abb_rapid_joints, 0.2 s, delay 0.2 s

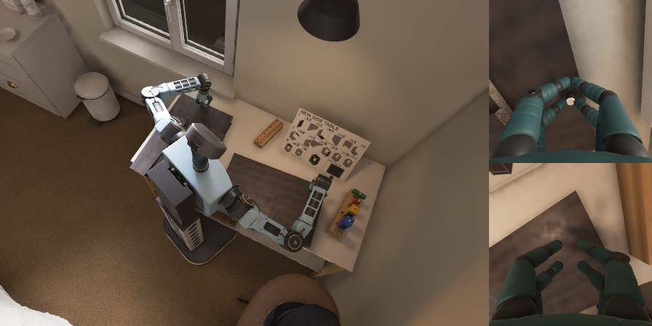R joints 35 66 -28 102 -112 93 -65, 489 -396 876, 18 -1 -98, -6 -100 0, 21, tips 19 -19 131, 19 19 131, -19 19 131, -19 -20 131. L joints 25 77 -35 99 -105 84 21, 420 449 794, -1 4 -100, 100 8 -1, 0, tips 19 6 130, 19 -7 131, -19 -13 132, -19 13 132. Torso joints 633. Base. Camera -245 -452 2448, 33 25 -91, 74 -67 8
T_ROB_R: MoveAbsJ [35.1,66.1,-27.9,101.5,-112.0,93.4,-65.2], vmax, fine, tool0;
T_ROB_R: g_MoveTo 21.4;
T_ROB_R: Set_thumb [18.6,-18.8,131.1];
T_ROB_R: Set_index [18.6,18.8,131.0];
T_ROB_R: Set_middle [-18.6,18.7,131.3];
T_ROB_R: Set_ring [-18.6,-19.5,130.8];
T_ROB_L: MoveAbsJ [25.4,76.9,-35.5,98.7,-105.1,83.8,21.3], vmax, fine, tool0;
T_ROB_L: g_MoveTo 0.0;
T_ROB_L: Set_thumb [18.6,6.4,130.4];
T_ROB_L: Set_index [18.6,-6.8,130.6];
T_ROB_L: Set_middle [-18.6,-12.8,131.5];
T_ROB_L: Set_ring [-18.6,12.9,131.6];
Set_torso [633.0];
Set_base [0.0,0.0,0.0];

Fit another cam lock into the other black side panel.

T_ROB_R: g_MoveTo 21.2;
T_ROB_R: Set_index [18.6,18.8,130.9];
T_ROB_R: Set_middle [-18.6,18.7,131.2];
T_ROB_R: Set_ring [-18.6,-19.9,131.6];
T_ROB_L: MoveAbsJ [25.0,76.3,-35.9,98.1,-105.8,83.0,21.2], vmax, fine, tool0;
T_ROB_L: Set_thumb [18.6,4.7,129.7];
T_ROB_L: Set_index [18.6,-4.4,129.4];
T_ROB_L: Set_middle [-18.6,-6.7,129.3];
T_ROB_L: Set_ring [-18.6,5.6,129.3];
Set_base [-0.1,-0.1,0.0];
